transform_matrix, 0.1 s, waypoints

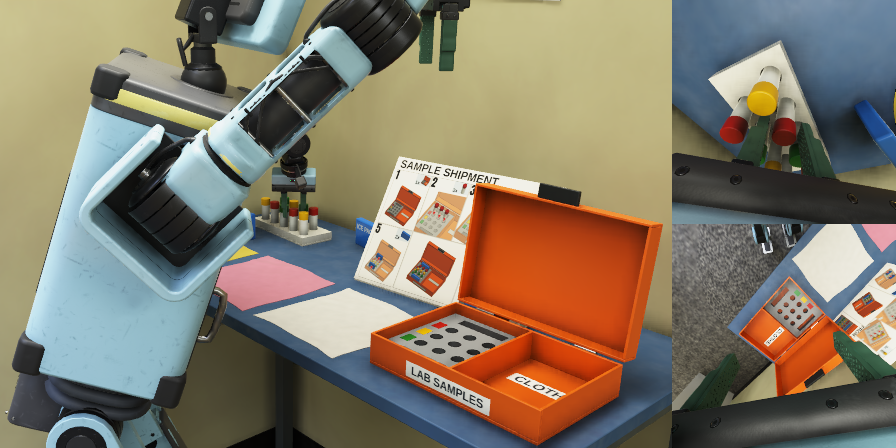R 430 -45 534, 0 0 -100, 0 100 0, 110. L 288 747 71, 3 26 -97, -99 12 0, 34. Base. Camera 93 -1263 636, 15 95 -28, 99 -15 2
right matrix: -1.000 0.001 0.000 0.430 0.001 1.000 0.002 -0.045 0.000 0.002 -1.000 0.534; gripper: 0.110
left matrix: -0.119 -0.992 0.027 0.288 -0.959 0.122 0.255 0.747 -0.256 0.004 -0.967 0.071; gripper: 0.034
base: 0.000 0.000 0.000

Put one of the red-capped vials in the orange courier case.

right matrix: -1.000 0.001 0.001 0.430 0.001 1.000 0.002 -0.045 -0.001 0.002 -1.000 0.534
left matrix: -0.119 -0.992 0.034 0.289 -0.961 0.124 0.248 0.747 -0.251 -0.003 -0.968 0.070; gripper: 0.014
